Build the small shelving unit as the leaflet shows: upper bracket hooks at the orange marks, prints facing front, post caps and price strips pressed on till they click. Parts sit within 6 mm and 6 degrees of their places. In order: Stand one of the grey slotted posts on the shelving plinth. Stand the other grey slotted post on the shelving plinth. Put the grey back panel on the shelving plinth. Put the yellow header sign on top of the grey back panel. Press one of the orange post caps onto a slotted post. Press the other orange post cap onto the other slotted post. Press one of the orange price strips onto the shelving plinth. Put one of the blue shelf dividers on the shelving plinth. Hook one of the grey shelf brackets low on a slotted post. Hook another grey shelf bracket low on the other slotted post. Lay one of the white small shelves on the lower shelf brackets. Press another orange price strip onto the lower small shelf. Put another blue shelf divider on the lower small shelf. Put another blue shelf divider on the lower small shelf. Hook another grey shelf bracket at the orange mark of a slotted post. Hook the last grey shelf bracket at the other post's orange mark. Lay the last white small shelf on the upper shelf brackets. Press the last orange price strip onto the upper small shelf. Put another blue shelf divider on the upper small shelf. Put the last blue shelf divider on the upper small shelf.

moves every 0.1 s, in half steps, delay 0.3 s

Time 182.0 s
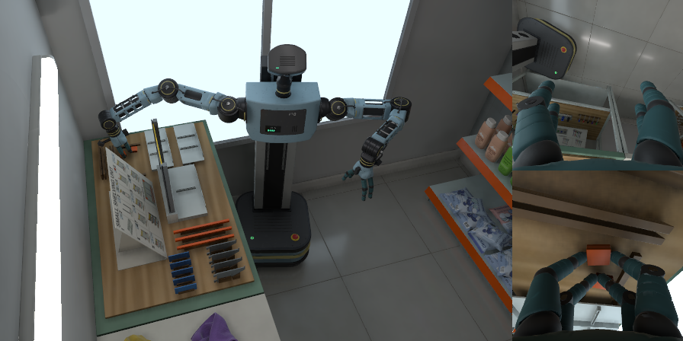C547 R355894650518598510452500588027t518480631i519524631m481506631r481493631e414817670 L618873582488599493552500415112t519566631i519434631m481434631r481566631e666823650

R501484502
R501468502t500526487
R501458502t500522491i500462480m500470478r500530478
R503458501t500516494i500470487m500477485r500523485
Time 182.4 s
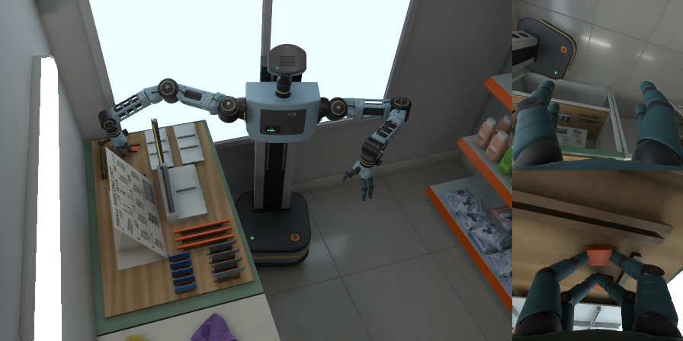C547 R355894650518598510452500588024t518483629i519523631m481504630r481495630e414817670 L618873582488599493552500415112t519566631i519434631m481434631r481566631e666823650

R502470499t500511497i500477491m500483490r500517490
hold
Rt500512496
hold
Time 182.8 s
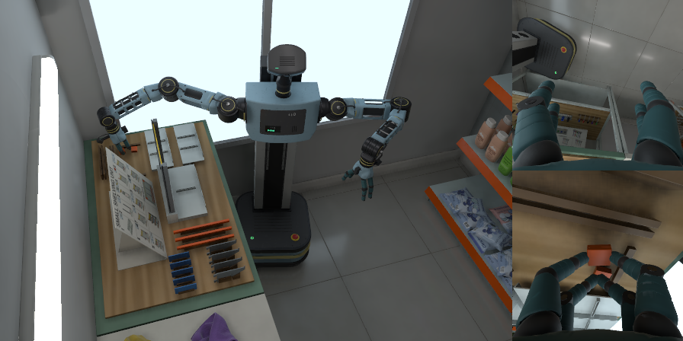C547 R355888651518598510452500588024t518482630i519523631m481505630r481495630e414815671 L618873582488599493552500415112t519566631i519434631m481434631r481566631e666823650

hold
R503496501 L501498502
R503490501e500490500 L501492502e500494500
R501480502e500480500 L503482501e500484500
R501470502e500468500 L503472501e500470500
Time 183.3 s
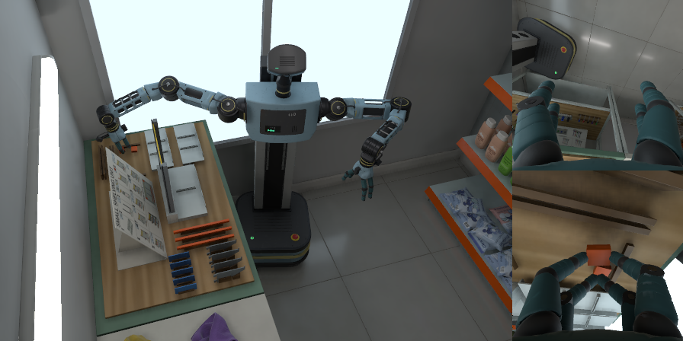C547 R355887650519598510452500588025t518481630i519522631m481505630r481494630e415815671 L618873582488599493552500415112t519566631i519434631m481434631r481566631e666823650

R501460502e500458500 L502460499e500458500
R503448501e500448500 L501450502e500448500
R503438501e501440502 L501440502e500444500
R503428501e501436502 L501430502e500440500
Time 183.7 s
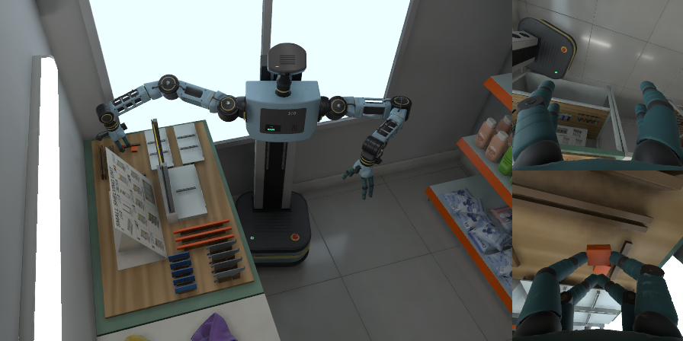C547 R355883650518598510452500588025t518481630i519522631m481505630r481494630e415811671 L618870582488599493552500415112t519566631i519434631m481434631r481566631e666819650

R501426502e501436502 L503428501e499440498
R501432502e500438500 L503434501e500440500
R501436502e500438500 L502436499e500440500
R502438499e500440500 L501440502e500440500
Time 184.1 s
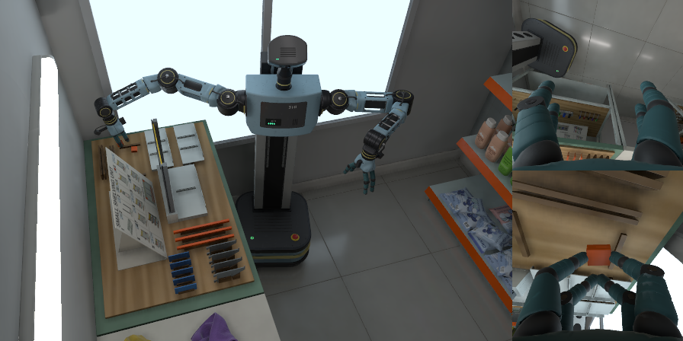C547 R355873650518598510452500588025t518481630i519522631m481505630r481494630e415800671 L618860582488599493552500415112t519566631i519434631m481434631r481566631e666810650

R502440499e500440500 L501440502e500440500
R503440501e500440500 L503440501e500440500
R503440501e500440500 L503440501e500440500
R501438502e500440500 L503440501e500440500
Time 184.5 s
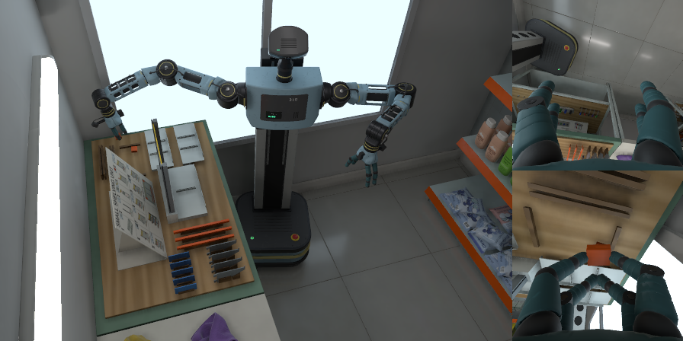C547 R355864650518598510452500588025t518481630i519522631m481505630r481494630e415793671 L618850582488599493552500415112t519566631i519434631m481434631r481566631e666802650

R501438502e500440500 L503440501e500440500
R501438502e500440500 L501440502e500440500
R503440501e500440500 L501442502e500440500
R503440501e500440500 L501442502e500440500
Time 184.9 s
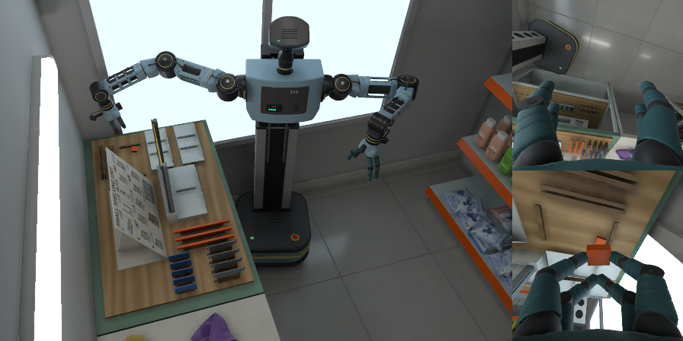C547 R355854650518598510452500588025t518481630i519522631m481505630r481494630e415783671 L618841582488599493552500415112t519566631i519434631m481434631r481566631e666793650

R503440501e500440500 L503442501e500440500
R503438501e500440500 L503440501e500440500
R501438502e500440500 L503440501e500440500
R501440502e500442500 L503440501e500440500
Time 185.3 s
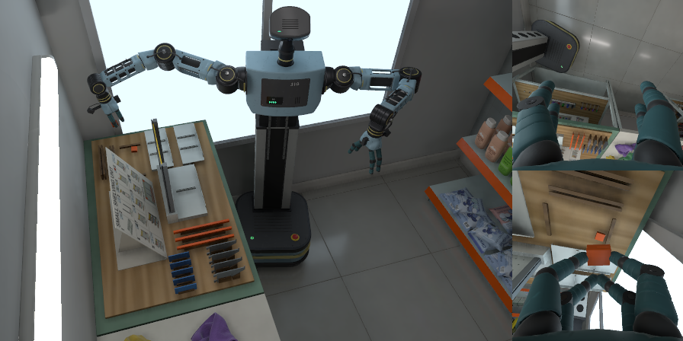C547 R355844650519598510452500588025t518481630i519522631m481505630r481494630e415773671 L618831582488599493552500415112t519566631i519434631m481434631r481566631e666783650

R501440502e500440500 L503440501e500440500
R502438499e500440500 L501440502e500440500
R503438501e500440500 L501440502e500440500
R503442501e500442500 L501444502e500440500
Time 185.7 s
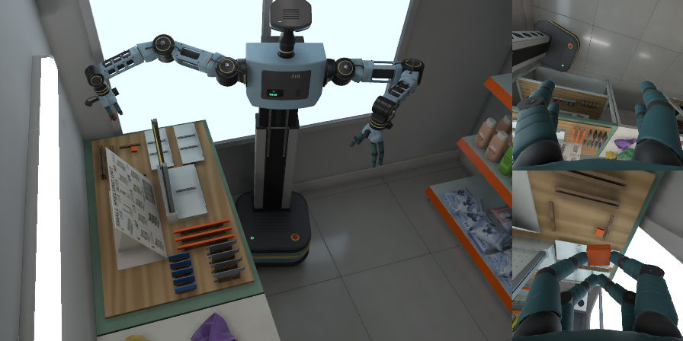C547 R355834651518598510452500588025t518481630i519522631m481505630r481494630e415764671 L618821582488599493552500415112t519566631i519434631m481434631r481566631e666773650

R503450501e499444498 L503452501e500440500
R503460501e499452498 L503460501e500448500
R501472502e499466498 L503472501e500462500
R501482502
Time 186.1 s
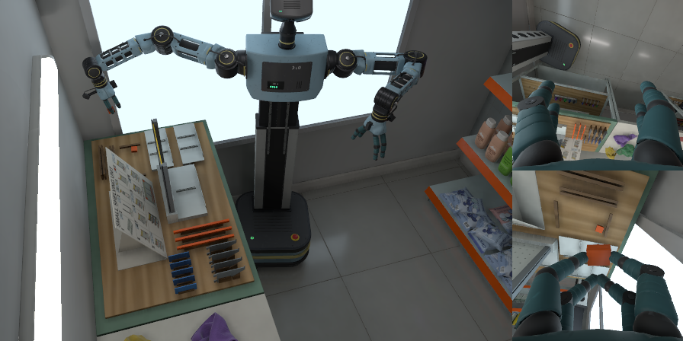C547 R355825650519598510452500588025t518481630i519522631m481505630r481494630e415754671 L618811582488599493552500415112t519566631i519434631m481434631r481566631e666763650

hold
hold
R503496501
hold
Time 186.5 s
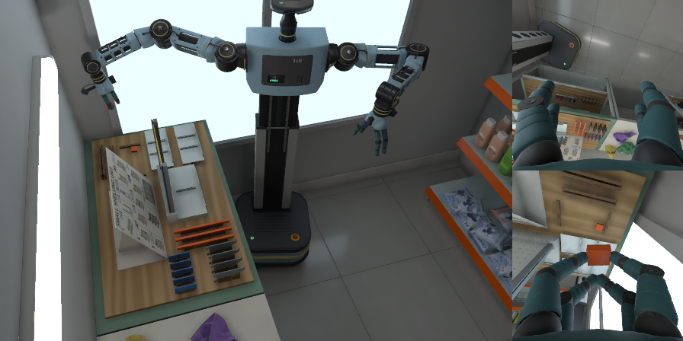C547 R355820650519598510452500588025t518481630i519522631m481505630r481494630e415748671 L618806582488599493552500415112t519566631i519434631m481434631r481566631e666756650

hold
R520494496500492500500
R542490491500482500500
R567484485500470500500
R588478483498460501500t500515495i500475490m500480488r500520488
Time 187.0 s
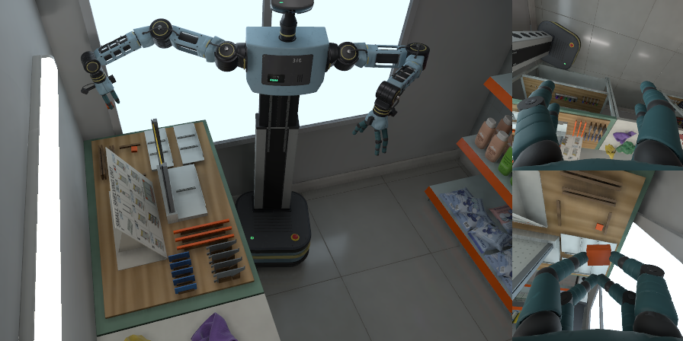C547 R355819650518598510452500588025t518481630i519522631m481505630r481494630e415747671 L618806582488599493552500415112t519566631i519434631m481434631r481566631e666756650

R601476477498454501500t500518493i500471487m500476485r500524485
R607474477498452501500t500520492i500467484m500473482r500527482
R606474473499450498500t500523490i500463481m500470478r500531478
R601476471499450498500t500525488i500460477m500467474r500534474
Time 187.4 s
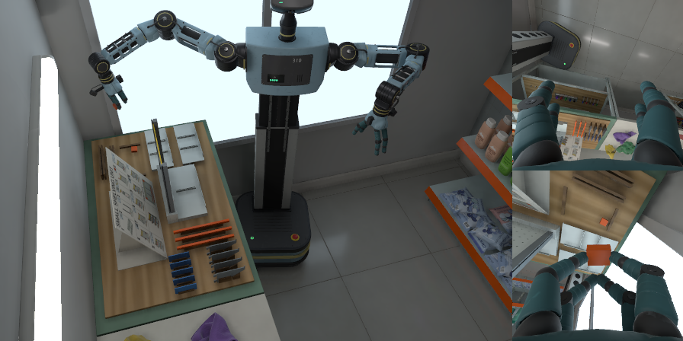C547 R366817648516598513437500578025t518481630i519522631m481505630r481495630e419742678 L618806582488599493552500415112t519566631i519434631m481434631r481566631e666756650

R594476470499450498500t500528486i500457473m500464470r500536470
R586476468499450498500
R575476467499450498500
R567478463499450498500
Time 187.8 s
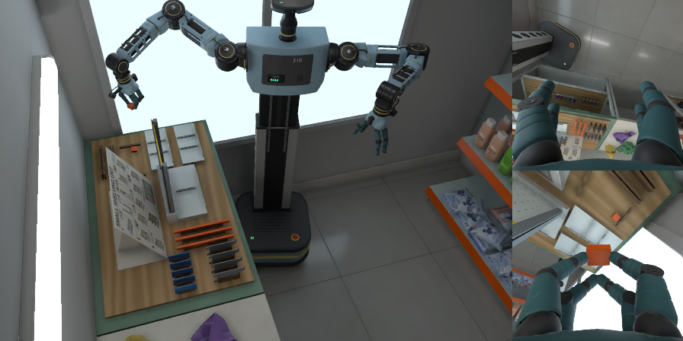C547 R382813643511598517418499557024t518482630i519522631m481505630r481495630e426735686 L618806582488599493552500415112t519566631i519434631m481434631r481566631e666756650

R557478461499450498500
R548478458499450498500
R537476454499450498500
R530476453499450498500e486508488
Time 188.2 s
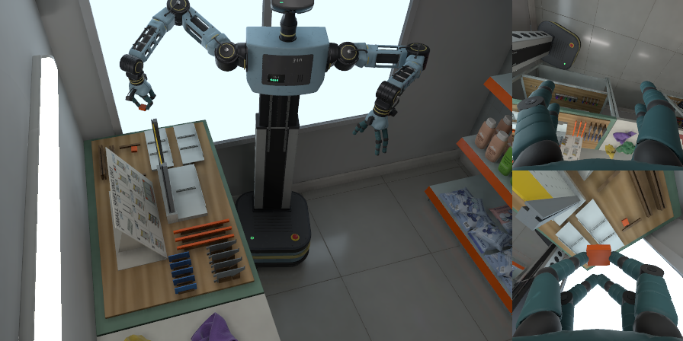C547 R394809638505598519405499532024t518482630i519522631m481505630r481495630e429732689 L618806582488599493552500415112t519566631i519434631m481434631r481566631e666756650

R525478451500450500500
R523478451500450500500t500525488i499460477m500467474r500533474
R522484454500452500500t500520491i499467483m500473481r500527481
R519492457500456500500t500514495i499475489m500481488r500519488
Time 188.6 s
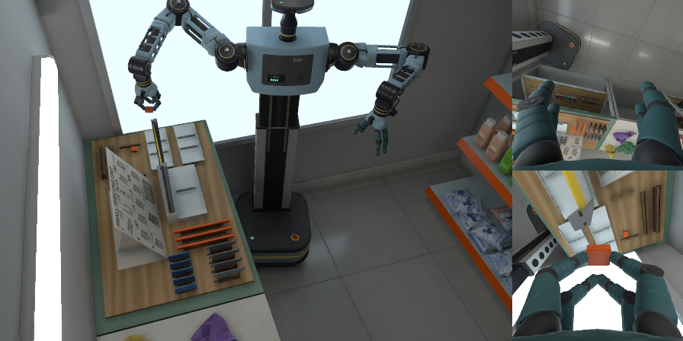C547 R401805629499598520400499500024t518482630i519522631m481505630r481495630e428732687 L618806582488599493552500415112t519566631i519434631m481434631r481566631e666756650

R512512471500468500500t500512496i499478491m500483490r500517490
R508530484i499477491
R504530494497492499500i499477491
R502520499
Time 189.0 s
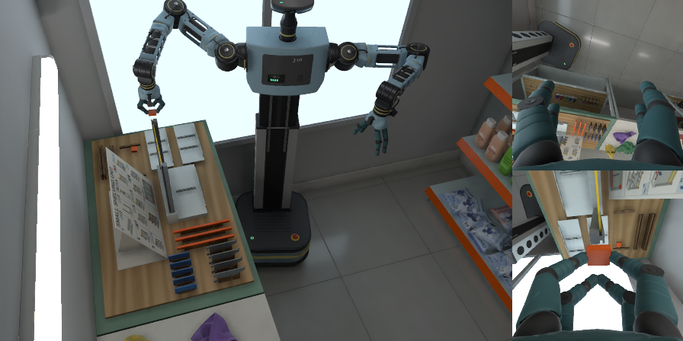C547 R404803622495598519403499477024t518481630i519522631m481505630r481495630e426733685 L618806582488599493552500415112t519566631i519434631m481434631r481566631e666756650

hold
hold
R501500502500500500500
hold
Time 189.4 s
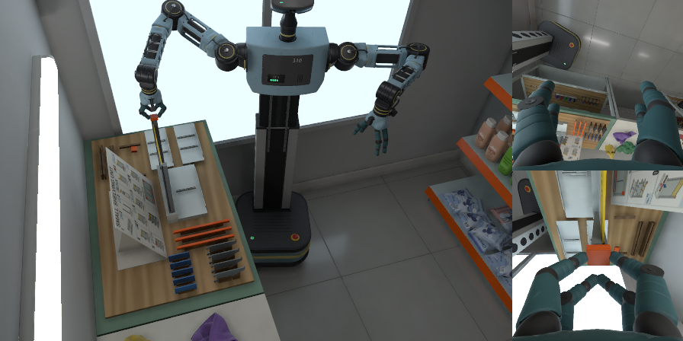C547 R404808621494598518404499472025t518481631i519522631m481505630r481495630e424734683 L618806582488599493552500415112t519566631i519434631m481434631r481566631e666756650

R500502500503500501500
R497506499505500502500
R497508499508500503500
hold
hold
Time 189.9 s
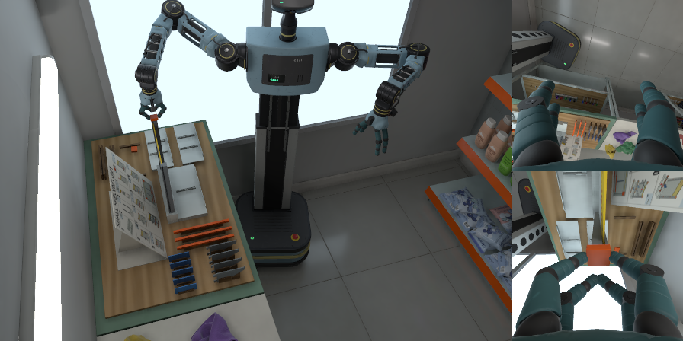C547 R404808621494598519404499472025t518481631i519522631m481505630r481495630e424734682 L618806582488599493552500415112t519566631i519434631m481434631r481566631e666756650

hold
hold
R502500504
hold
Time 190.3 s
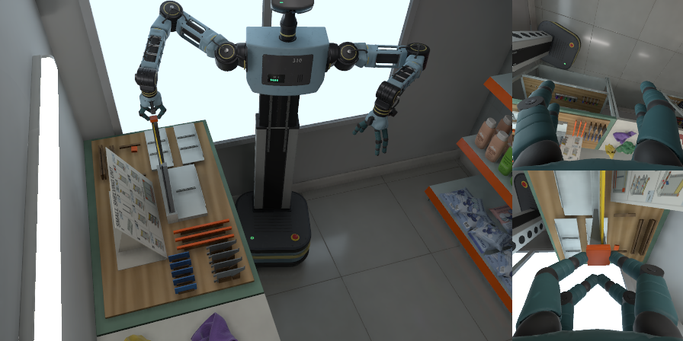C547 R404809620493597522404499472025t518481631i519522631m481505630r481495630e423734680 L618806582488599493552500415112t519566631i519434631m481434631r481566631e666756650

Ri499478491
Ri499478491
Ri499478491
Ri499478491
Ri499478491
Ri499478491
Ri499478491
Ri499478491
R502504504i499478491
R502512504i499478491
R501514502i499477491
R501510502i499477491
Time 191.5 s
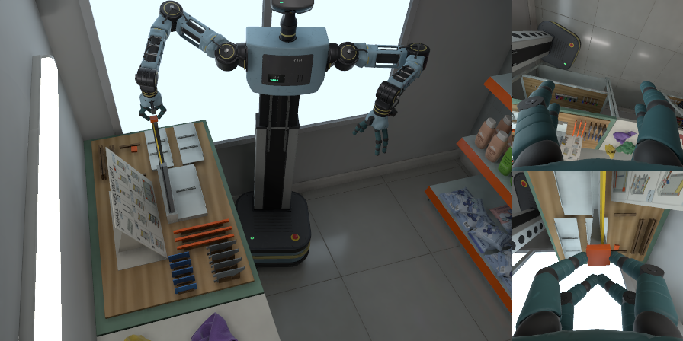C547 R404809621493597522404499472025t518481631i519522631m481505630r481495630e423734680 L618806582488599493552500415112t519566631i519434631m481434631r481566631e666756650

Ri499478491
R501502502i498478491
Ri498478491
Ri498477491
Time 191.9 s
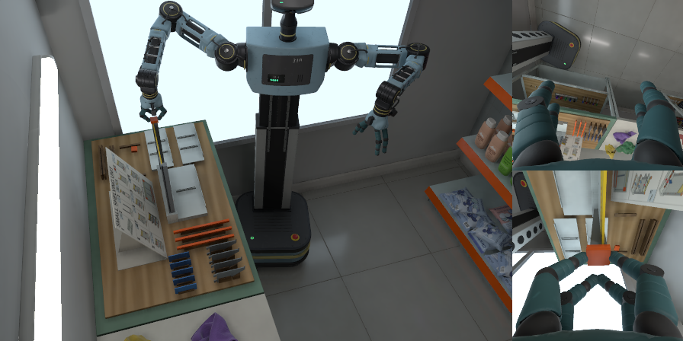C547 R404811621493597522404499472025t518481631i519522631m481505630r481495630e423734680 L618806582488599493552500415112t519566631i519434631m481434631r481566631e666756650

Ri498477491
R499506503i498477491
R499512503t501515495i498475490m500480489r500520489
R501518502t501518493i498471487m500476485r500524485
R501522502t501520492i498467484m500473482r500527482
R498522501t500523490i499464481m500469478r500530478
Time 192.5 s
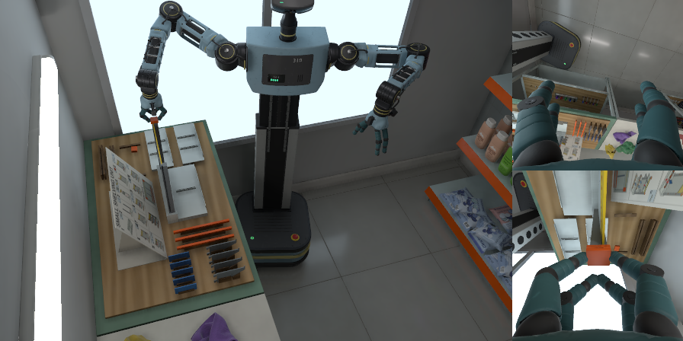C547 R404811621493597522404499472025t518481631i519522631m481505630r481495630e423734680 L618806582488599493552500415112t519566631i519434631m481434631r481566631e666756650

Rt500525488i499460477m500467474r500533474 L496498500
Rt500528485i500457474m500464470r500536470
hold
Rt500527486
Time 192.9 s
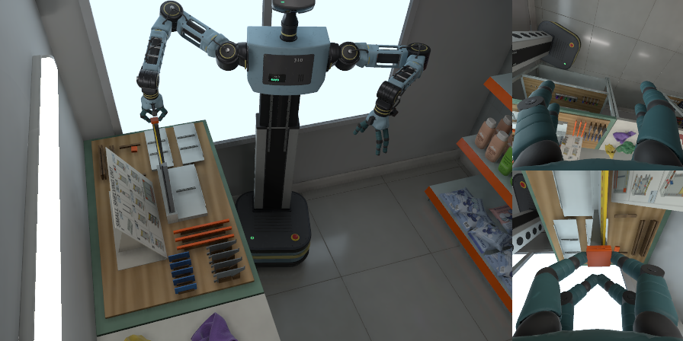C547 R404812621492597521404498472024t519482630i519522630m481504630r481495630e422734680 L619806582488599493552500415112t519566631i519434631m481434631r481566631e666756650

R496516502
R496512502
R496502502
R496496502t500517493i500471487m500476484r500524484
Rt500503499i500495499m500496498r500504498
Rt500498500i500502500m500502500r500498500
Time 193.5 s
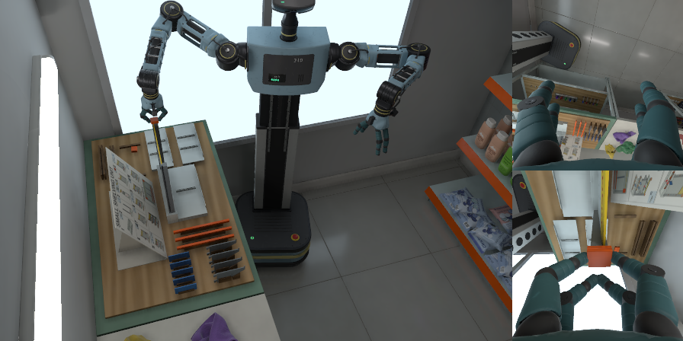C547 R404812621492598521404498472023t519483629i519523631m481504630r481495630e422734680 L619806582488599493552500415112t519566631i519434631m481434631r481566631e666756650

Rt500497500i500504500m500504500r500496500
Rt500492500i500508500m500511500r500489500
Rt500486501i500513500m500521501r500480501 L501500502
Rt500489501i500508500m500520501r500481501
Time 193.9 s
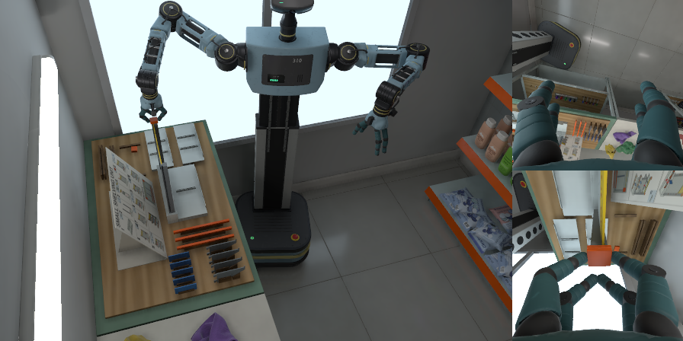C547 R404812621493597522404499472028t519480630i519525631m481507630r481493630e423734680 L618806582488599493552500415112t519566631i519434631m481434631r481566631e666756650

Rt500497501i500501500
Ri500495500r500493500
Ri500495500m500503500
R502490499
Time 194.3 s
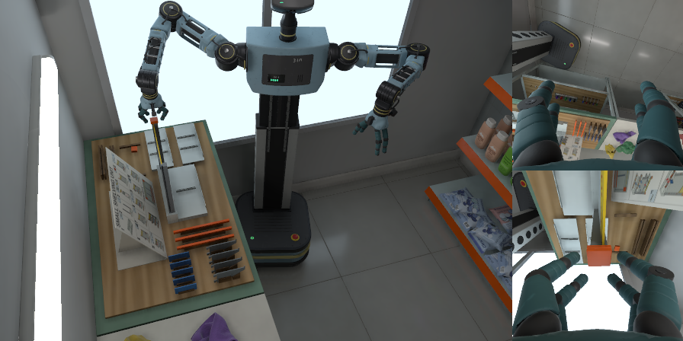C547 R404812621493597522404499472050t519468630i519534631m481525631r481475631e422734680 L618806582488599493552500415112t519566631i519434631m481434631r481566631e666756650

R502470495
R505452491e502502504
R504444490
R505450491
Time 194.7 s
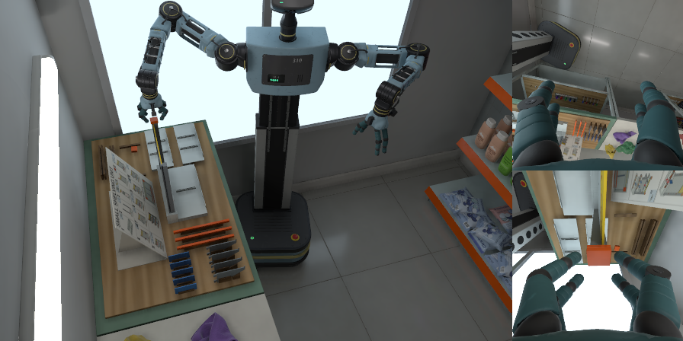C547 R404811621493597522404499472043t519471631i519530631m481529631r481471631e422734680 L618806582488599493552500415112t519566631i519434631m481434631r481566631e666756650

R502466495
hold
R500494500
hold
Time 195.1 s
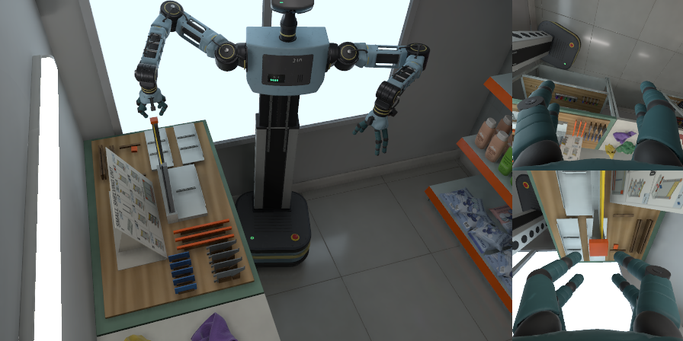C547 R405803619492597522404499472043t519471631i519530631m481529631r481471631e423734680 L618806582488599493552500415112t519566631i519434631m481434631r481566631e666756650

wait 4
R500500504
hold
hold
R501500502
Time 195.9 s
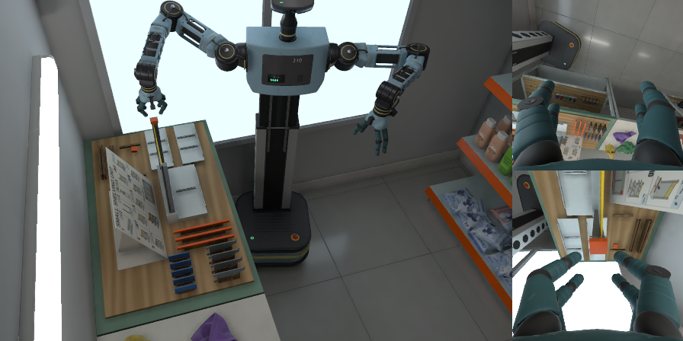C547 R405802618493597522404499472043t519471631i519530631m481529631r481471631e423733680 L618806582488599493552500415112t519566631i519434631m481434631r481566631e666756650

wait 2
R494504528498504501500
R487512557496506502500
R473530581496508502500
R458548591499506503500
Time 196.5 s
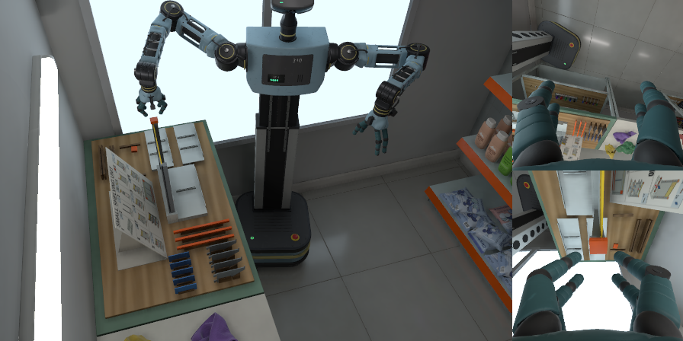C547 R405802619493597522404499472043t519471631i519530631m481529631r481471631e423733680 L618806582488599493552500415112t519566631i519434631m481434631r481566631e666756650

R444568589502504504500
R435580579506500504500
R432588570508496503500e490518498
R429594562512494504500e477526486
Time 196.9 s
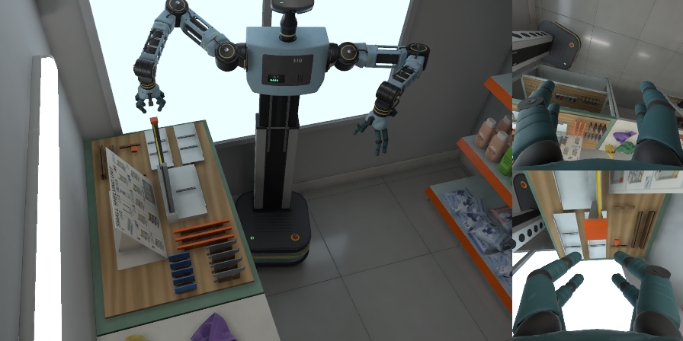C547 R401806629493598521403498475042t519471631i519530631m481529631r481471631e428732687 L618806582488599493552500415112t519566631i519434631m481434631r481566631e666756650

R426596557512494504500e468530474
R425598553515492505500
R421598548515490505500
R420598542514490503500
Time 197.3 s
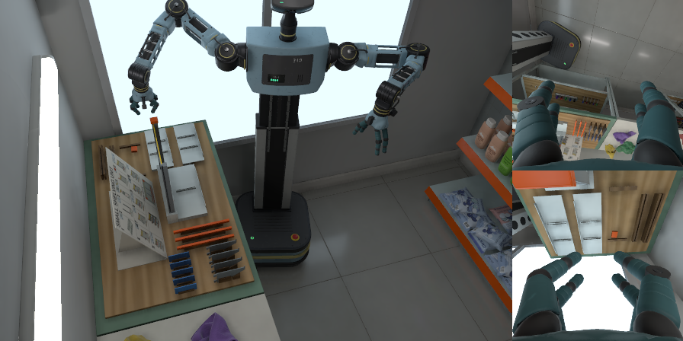C547 R390820641491597524403498475042t519471631i519530631m481529631r481471631e428734688 L618806582488599493552500415112t519566631i519434631m481434631r481566631e666756650

R420594536514490503500
R424588532512490504500
R435572525510490504500
R451554518508492503500
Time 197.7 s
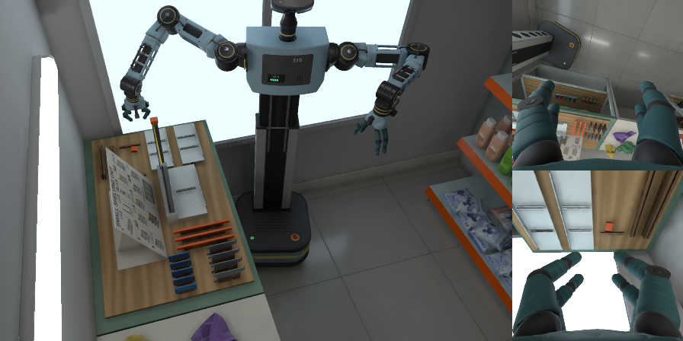C547 R377836649489594532404499470042t519471631i519530631m481529631r481471631e421740681 L618806582488599493552500415112t519566631i519434631m481434631r481566631e666756650

R470532510
hold
hold
hold
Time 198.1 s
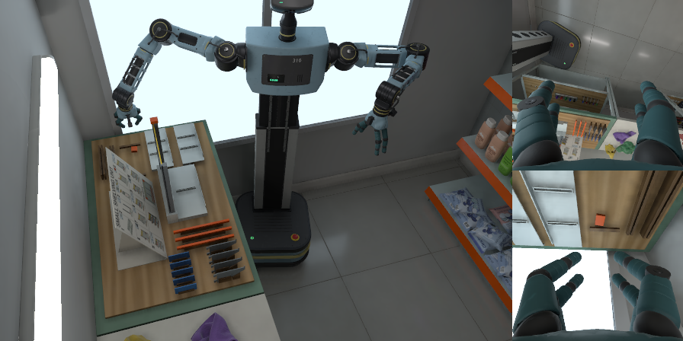C547 R365849654487592537406501466042t519471631i519530631m481529631r481471631e415747672 L618806582488599493552500415112t519566631i519434631m481434631r481566631e666756650

R501500502501500502500
hold
hold
hold
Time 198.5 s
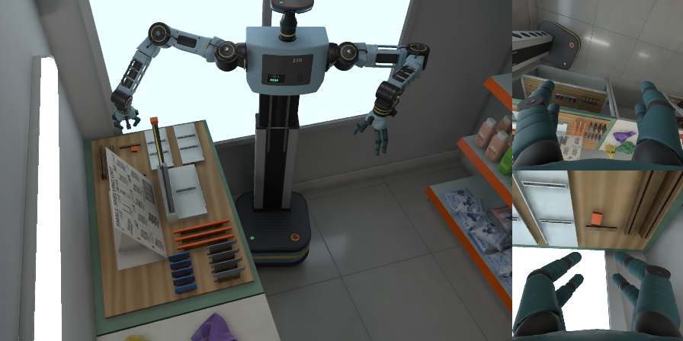C547 R364851654486592538406500465042t519471631i519530631m481529631r481471631e414749670 L618806582488599493552500415112t519566631i519434631m481434631r481566631e666756650

R503502501 L501504502
R503512501e502516504 L501514502e500514500
R501526502e502532506 L503528501e500530500
R501544502e502548504 L503544501e500544500
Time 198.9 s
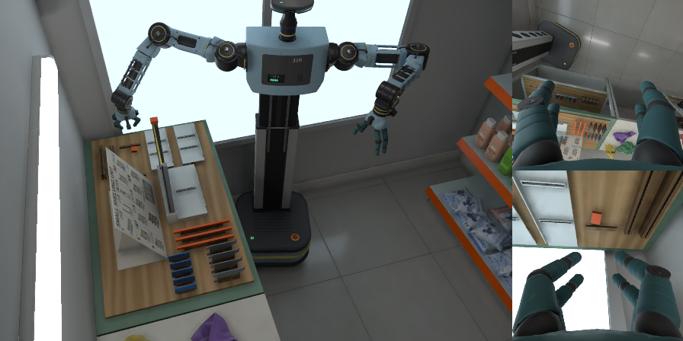C547 R363851654486591538406500465042t519471631i519530631m481529631r481471631e414749670 L618806582488599493552500415112t519566631i519434631m481434631r481566631e666756650

R501558502e498556496 L503558501e501550502
R501562502e498558494 L501562502e501552502
R500558500e498556496 L501560502e501554502
R502558499e499556498 L501558502e500554500
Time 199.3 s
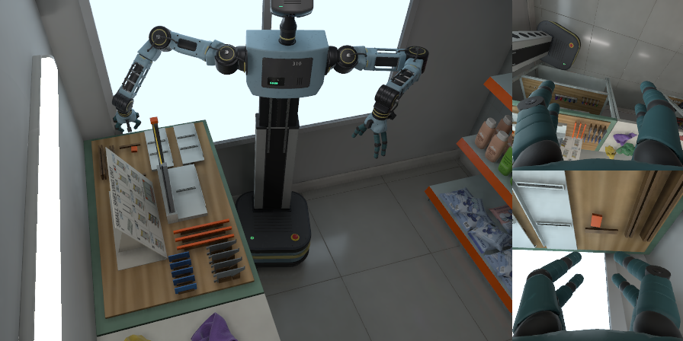C547 R364856655486591538406500465042t519471631i519530631m481529631r481471631e414753670 L618811582488599493552500415112t519566631i519434631m481434631r481566631e666760650

R503552501e500552500 L503554501e500554500
R503550501e501552502 L503552501e500554500
R501552502e501552502 L503552501e500554500
R501552502e500554500 L501554502e500554500
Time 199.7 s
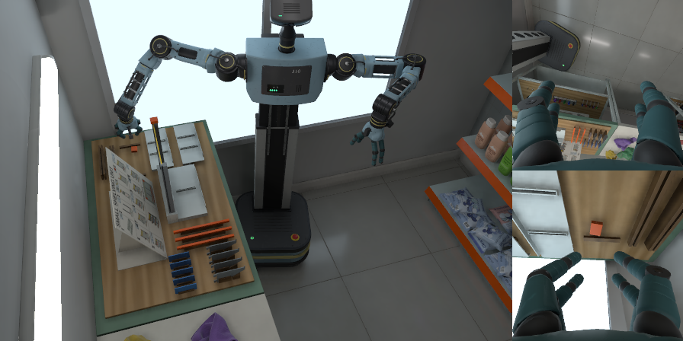C547 R363866654486591538406500465042t519471631i519530631m481529631r481471631e414762669 L618821582488599493552500415112t519566631i519434631m481434631r481566631e666768650

R501554502e500554500 L501554502e500554500
R501552502e501552502 L501552502e500554500
R501546502e502550504 L501546502e500552500
R503534501e503542507 L501534502e500548500
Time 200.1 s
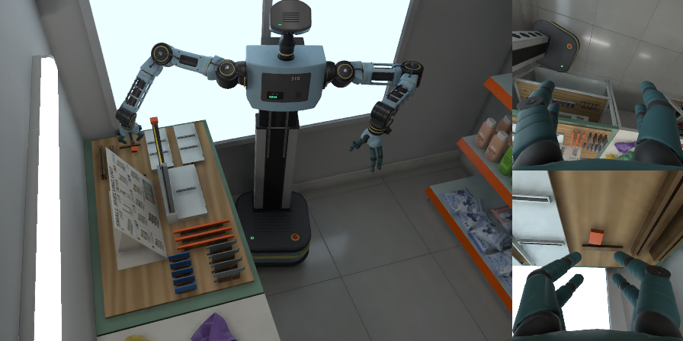C547 R364875654486591538406500465042t519471631i519530631m481529631r481471631e414771669 L618830582488599493552500415112t519566631i519434631m481434631r481566631e666777650

hold
hold
R501502502
L503502501
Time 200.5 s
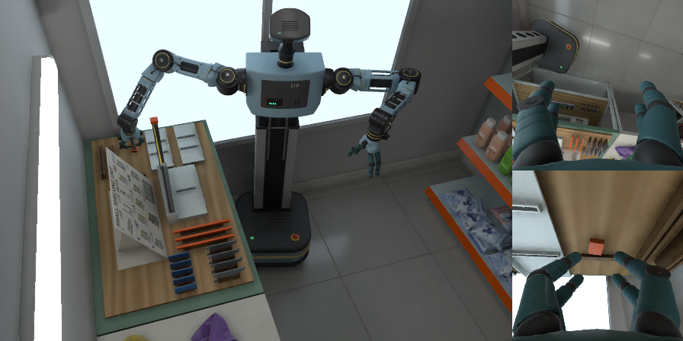C547 R364882654486591538406500465042t519471631i519530631m481529631r481471631e414779670 L618837582488599493552500415112t519566631i519434631m481434631r481566631e666786650

hold
hold
hold
R500498504498510501500
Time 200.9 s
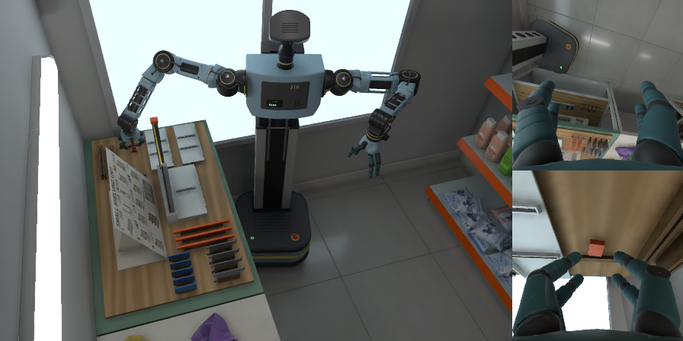C547 R364883654486591538406500465042t519471631i519530631m481529631r481471631e414781670 L618837582488599493552500415112t519566631i519434631m481434631r481566631e666788650

R500496506499520503500
R499496509499528503500
R499498509499528503500
R501498508498520501500
hold
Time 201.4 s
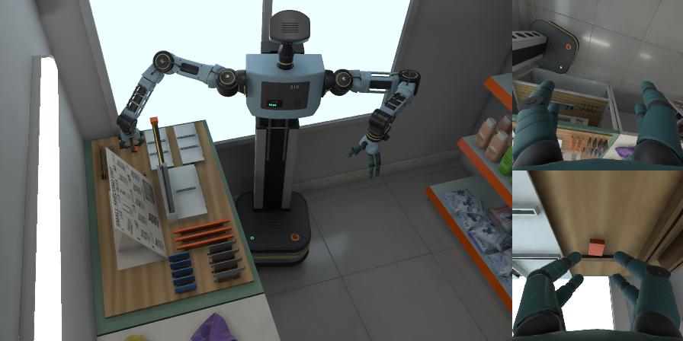C547 R364883655488591539404499471042t519471631i519530631m481529631r481471631e414781670 L618837582488599493552500415112t519566631i519434631m481434631r481566631e666788650

hold
R501500502500502500500
hold
hold
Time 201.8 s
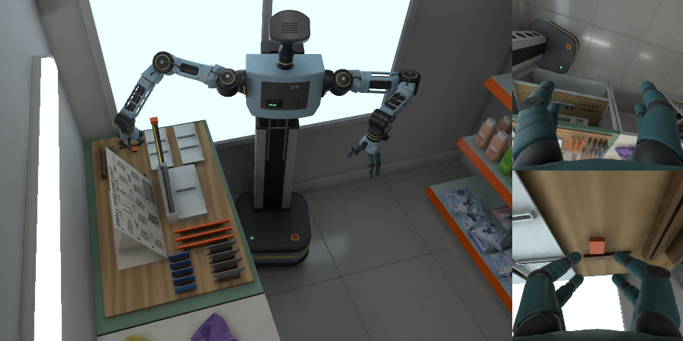C547 R364882656491592539402499482042t519471631i519530631m481529631r481471631e414782670 L618837582488599493552500415112t519566631i519434631m481434631r481566631e666788650

hold
R500512506
R499526513
R499538518
R498544520501502502500
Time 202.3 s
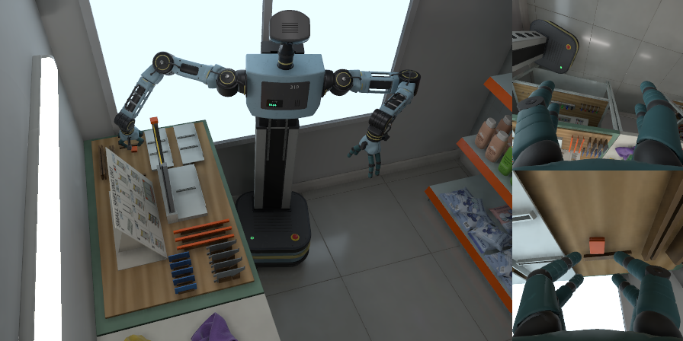C547 R363883656492592539402499482042t519471631i519530631m481529631r481471631e414782669 L618837582488599493552500415112t519566631i519434631m481434631r481566631e666788650

R498542520
R499536518
R498524512
hold
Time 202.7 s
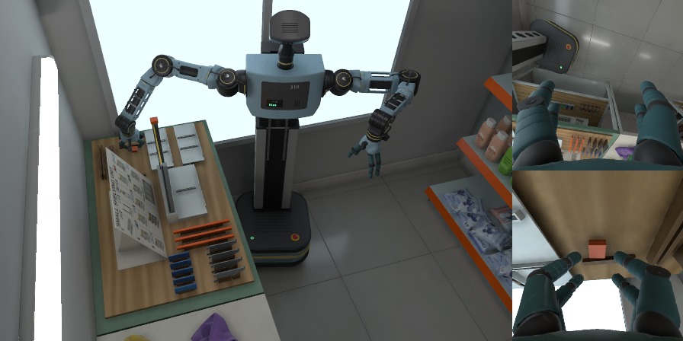C547 R363888658492592539402499483042t519471631i519530631m481529631r481471631e413784667 L618837582488599493552500415112t519566631i519434631m481434631r481566631e666788650

hold
Rt500504500i500495500m500495500r500505500
hold
Rt500504500m500495500r500505500
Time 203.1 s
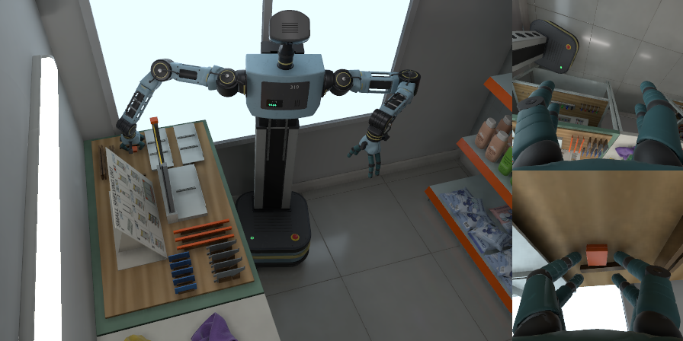C547 R363893660492591540401498483042t518471631i519530631m481529631r481471631e412786665 L618837582488599493552500415112t519566631i519434631m481434631r481566631e666788650

Rt500504500i500495500m500495500r500505500
Rt500504500i500495500m500495500r500505500
Rt500504500m500495500r500505500
Rt500504500i500496500m500495500r500505500
